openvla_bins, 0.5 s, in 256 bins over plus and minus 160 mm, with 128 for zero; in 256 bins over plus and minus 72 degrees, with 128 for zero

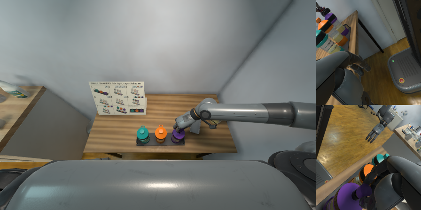R 140 144 640, -1 52 86, -97 21 -14, 18, tips 16 27 123, 25 65 125, 6 59 123, -14 43 56. L -362 403 673, 0 53 85, -97 21 -14, 80, tips 17 2 124, 28 -95 125, 6 -95 125, -17 -96 121. Base. Head 0 58. Camera 1650, 0 -53 -85

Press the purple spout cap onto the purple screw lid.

126 132 131 128 129 127 9 128 121 132 128 131 130 128 132 130 128 128 128 128 128 128 128 128 128 214 128 128 128 128 128 128 128 128 128 128 128 128 128 128 128 128 128
